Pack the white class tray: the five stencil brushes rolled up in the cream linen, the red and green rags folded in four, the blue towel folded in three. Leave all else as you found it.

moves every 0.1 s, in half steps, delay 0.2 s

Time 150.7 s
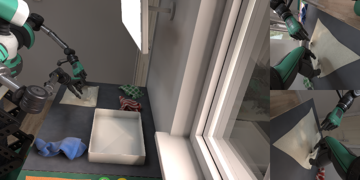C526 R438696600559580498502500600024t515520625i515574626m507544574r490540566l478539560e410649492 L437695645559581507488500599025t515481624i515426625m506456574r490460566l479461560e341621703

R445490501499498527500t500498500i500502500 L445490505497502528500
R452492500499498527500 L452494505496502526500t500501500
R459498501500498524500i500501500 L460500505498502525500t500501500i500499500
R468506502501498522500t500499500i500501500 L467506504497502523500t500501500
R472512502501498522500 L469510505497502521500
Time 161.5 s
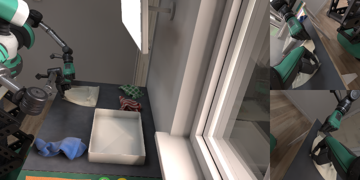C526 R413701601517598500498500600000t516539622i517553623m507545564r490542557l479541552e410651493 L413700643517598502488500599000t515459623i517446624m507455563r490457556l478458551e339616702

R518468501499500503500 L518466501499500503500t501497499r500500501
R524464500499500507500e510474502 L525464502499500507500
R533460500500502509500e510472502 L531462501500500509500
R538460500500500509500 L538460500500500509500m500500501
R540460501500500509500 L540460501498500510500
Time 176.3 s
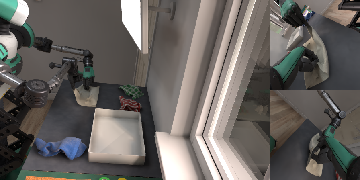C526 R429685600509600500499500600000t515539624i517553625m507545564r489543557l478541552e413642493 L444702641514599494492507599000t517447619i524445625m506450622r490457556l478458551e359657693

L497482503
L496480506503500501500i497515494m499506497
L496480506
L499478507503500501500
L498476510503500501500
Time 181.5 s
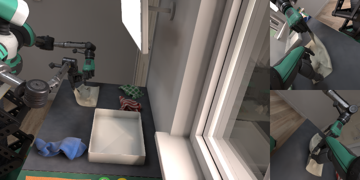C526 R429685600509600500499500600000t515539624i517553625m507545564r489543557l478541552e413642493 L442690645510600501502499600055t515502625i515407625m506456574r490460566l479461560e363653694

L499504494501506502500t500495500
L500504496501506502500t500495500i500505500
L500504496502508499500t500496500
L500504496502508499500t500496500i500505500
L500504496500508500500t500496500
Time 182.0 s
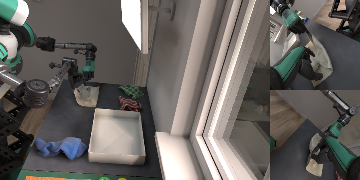C526 R429685600509600500499500600000t515539624i517553625m507545564r489543557l478541552e413642493 L442692643509600501509498600045t515495624i515414625m506456574r490460566l479461560e365655692

L498506496501508502500t500496500i500505500
L498506495501508502500t500496500
L500506496502506499500t500496500i500505500
L500506496502506499500t500496500
L500508496501506502500t500496500i500504500
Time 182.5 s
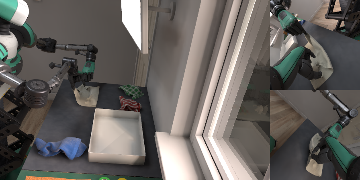C526 R429685600509600500499500600000t515539624i517553625m507545564r489543557l478541552e413642493 L442693642509600501516497599036t515490624i515420625m506456574r490460566l479461560e368656691

L500512496501508502500t500496500i500503500
L500514496503508501500t500496500i500504500
L498518496503508501500t500496500
L498522496503506501500t500496500i500505500
L498522496503506501500t500496500
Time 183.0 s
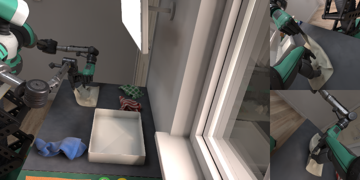C526 R429685600509600500499500600000t515539624i517553625m507545564r489543557l478541552e413642493 L442697641508600502523496597027t515483624i515426625m506456574r490460566l479461560e370657689

L501520497t500495500
L502516499t500498500
L500512500t500492498i500509498m500500499r500500499l500500499
L498508501t500498500i499500500m500500501r500499500l500501500
L497506499t500495499i500504499m501500500r500500499
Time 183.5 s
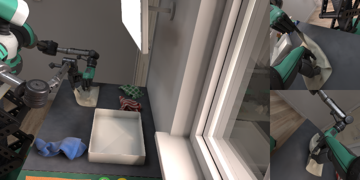C526 R429685600509600500499500600000t515539624i517553625m507545564r489543557l478541552e413642493 L442702640508600503526495596019t515478624i515430625m506456574r490460566l479461560e371659687

Lt500502501i500496501m500500501r500500501
L500502500i500495501
Li500494502
Li499494501
Li499494501
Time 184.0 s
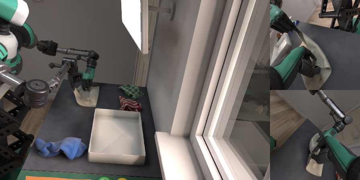C526 R429685600509600500499500600000t515539624i517553625m507545564r489543557l478541552e413642493 L442703640508600503526495596016t515476624i516434625m506456574r490460566l478462560e370660687

Li499494501
Li499494501
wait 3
L499504498t500499500i500498501
L498504496t500497500i500502500
Lt500495499i500504499r500500499l501499499
L498504496t500489498i501509498m500500497r500500497l501499498
L498504496t501485496i502514496l501500497
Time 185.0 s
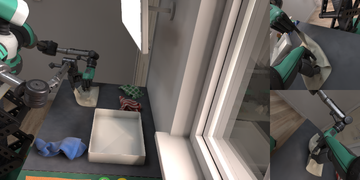C526 R428685600509600500499500600000t515539624i517553625m507545564r489543557l478541552e413642493 L442703640508600503526495596015t515474625i515433625m506456574r490460566l478461560e370660687

L498502496t501485496i502514496m500500497r500500497l501500497
L498500496t501490497i501510497m500500497r500500497
L498500496t501494498m500500497r500500497l500500498
L498500495t501493498i501506498m500500497r500500497l500500498
Li501507498m500500497r500500497l500500498
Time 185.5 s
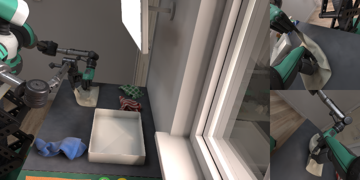C526 R429685600509600500499500600000t515539624i517553625m507545564r489543557l478541552e413642493 L442703639508600503526495596000t516460621i517446622m506456570r490460562l479461556e370660687

L498500496t500492498i501508498m500500497l500499498
L498500496t501491497m500500497r500499498l500499498
L498498495t501490497i502509497m500500497r500499498l500499498
Lm500499498
L500500496t501489496i502510496m500499498r499499499l500499499
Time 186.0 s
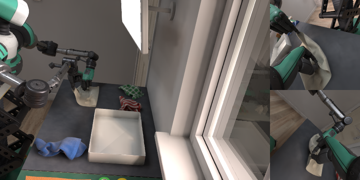C526 R429685600509600500499500600000t515539624i517553625m507545564r489543557l478541552e413642493 L441703638508600503526495596000t516460622i517446623m506456565r490459558l479460552e370660687

L500500496
L498500496r500499499
Lr500498499
hold
hold
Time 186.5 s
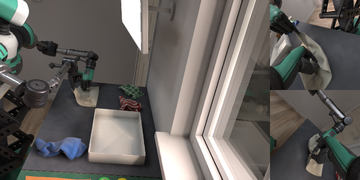C526 R429685600509600500499500600000t515539624i517553625m507545564r489543557l478541552e413642493 L441703637508600503526495596000t516460622i517446623m506455563r490458556l478459551e370660687

hold
R502498499 L500494500
R504498500 L499490503498498501500
R504496500501500502500 L499486503
R504496500 L499484503498498501500
R506496499 L500480504497496499500
R507496501499500503500 L500480504
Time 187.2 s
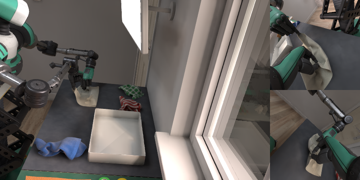C526 R429684600508600500498500600000t515539624i517553625m507545564r489543557l478541552e413642493 L441701637508600503525496597000t516460622i517446623m506455563r490457556l478459551e370660687

R510494502 L499478507498494501500
R513492500501500502500 L501476511499492503500
R520490500502500504500 L501474513497492503500
R524488500501500506500 L500472515497492503500
R527488501498500505500 L502470519499490503500
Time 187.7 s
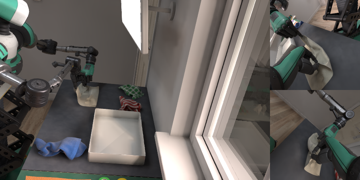C526 R432683600506600500499500600000t515539624i517553625m507545564r489543557l478541552e413641494 L441695639507600501520498598000t516460622i517446623m506455563r490457556l478459551e369658689

R529488502500500504500 L503470521499490503500
R529488502500500504500 L502474519497490503500
R529490502500500504500 L503478516497490503500
R531492501500500504500 L507480515499490503500
R534494502500500504500 L509484516502490504500
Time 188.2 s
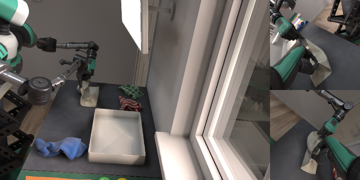C526 R440680601501600500498500600000t515539624i517553625m507545564r489543557l478541552e414641497 L441688644504600499511500599000t516460622i517446623m506455563r490457556l478459551e368655691

R534494502500502504500 L513488514502490504500
R534496502500502504500e508492518 L517488512502490504500e511490499
R531498501500500504500 L518488511501490502500
R524498500 L516490510501492502500
R513498500501500502500
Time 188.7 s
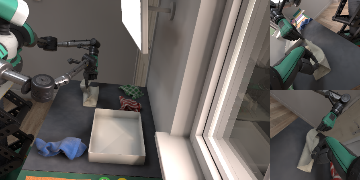C526 R449678601496600500499500600000t515539624i517553625m507545564r489543557l478541552e416640502 L445684648501600500501500600000t516460622i517446623m506455563r490457556l478459551e370653691

hold
hold
hold
hold
hold
R513504500 L512502501
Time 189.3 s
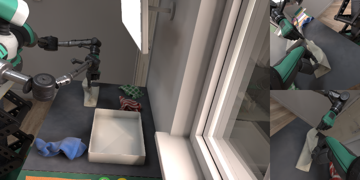C526 R451678602495600500499500600000t515539624i517553625m507545564r489543557l478541552e417640505 L446683649500600500499500600000t516460622i517446623m506455563r490457556l478459551e371653691

R529508500499500503500 L526506504500498500500
R539512500 L533510505
R544516500499500503500 L536510506500496500500
R544516500t500508498i501493497 L538510507
R544516500501500502500t501509497i502491496m500500499r500500499 L538510507500498500500
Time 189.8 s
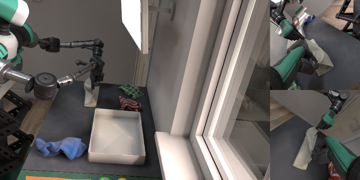C526 R458680602493600500499500600000t515539624i517553625m507545564r489543557l478541552e417640508 L452685650500600500498500600000t516460622i517446623m506455563r490457556l478459551e375654689

R541518499t501511497i502490496l500501499 L536512506
R538520500498500501500t501512496i502487495 L533514505501498497500
R531520501t501514495i502486494 L528516505
R527522501501500497500t501512496i502487495 L524516504
R526526499500500496500t501510497i502489496 L523516503500500496500
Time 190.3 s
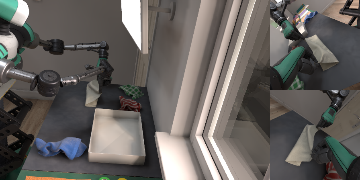C526 R469685602491600500498500600000t515540624i516553625m507545563r490543556l478542551e418641518 L462688652500600500496500600000t516460622i517446623m506455563r490457556l478459551e383654683

R524528500499500494500t501506498i501493498 L521520502
R522530499500500491500 L521522502500500496500
R520530500500500491500 L520522504502500495500
R520530500498502492500m500500501 L517520503501500493500
R518528501498500492500l501499501 L516518501
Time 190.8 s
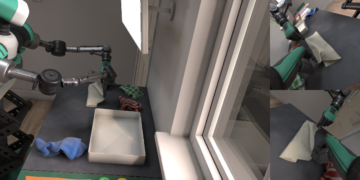C526 R476693602496600500498500600000t515539624i516553625m507545563r490543556l478542551e417642524 L468694652503600500495500600000t516460622i517446623m506455563r490457556l478459551e387655679

R515522500501500493500 L514516502500500496500
R513518499 L512514501500500496500
R506510499501500497500
R500504500499500498500
R499500498 L500498500
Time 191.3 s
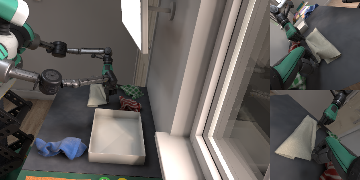C526 R480699602501600500499500600000t515539624i516553625m507545564r490543556l478541552e416644528 L472699653507600500495500600000t516460622i517446623m506455563r490457556l478459551e389656676

hold
L500500500
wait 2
R502500499501500497500 L503500501
R504504500500500496500 L507502501501500497500
R506506499500500496500 L512504501500500496500
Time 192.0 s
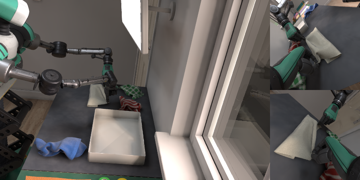C526 R480700602502600500499500600000t515539624i516553625m507545564r490543556l478541552e416644528 L472699653507600500495500600000t516460622i517446623m506455563r490457556l478459551e389656676

R505506498500500496500 L512506501500500496500
R507506497500500496500 L512504501
R507504497500500496500 L510502502501500497500
R505502498500500496500t501505498i501495498m500500502r500499502l500500502 L508500503
R504500498500500496500t500501500i500501500m500498504r501497504l501499504 L505500502501500497500i501510496
